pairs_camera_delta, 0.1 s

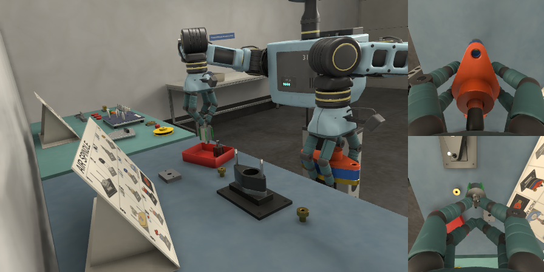R -8 -53 870, 9 95 30, -84 23 -48, 5, tips 19 -10 131, 19 11 131, -19 5 130, -19 -5 130. L 253 69 581, 11 95 30, -84 25 -48, 42, tips 18 29 131, 19 -29 131, -19 -29 131, -19 29 131. Base. Camera 1297, -11 -95 -30

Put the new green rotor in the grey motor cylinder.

R: position x=+59 y=+6 z=-42 rotation rx=-0.6 ry=+0.0 rz=+0.0 grip=-5 thumb thumb_x=+0 thumb_y=+16 thumb_z=-7 index index_x=+0 index_y=-26 index_z=-14 middle middle_x=+0 middle_y=-20 middle_z=-12 ring ring_x=+0 ring_y=+22 ring_z=-13 | L: position x=+0 y=-2 z=+0 rotation rx=+0.0 ry=+0.0 rz=+0.1 grip=-15 thumb thumb_x=+0 thumb_y=-23 thumb_z=-7 index index_x=+3 index_y=+39 index_z=-17 middle middle_x=+3 middle_y=+39 middle_z=-19 ring ring_x=+3 ring_y=-38 ring_z=-18 | base forward=+0 left=+0 turn_left=+0.0
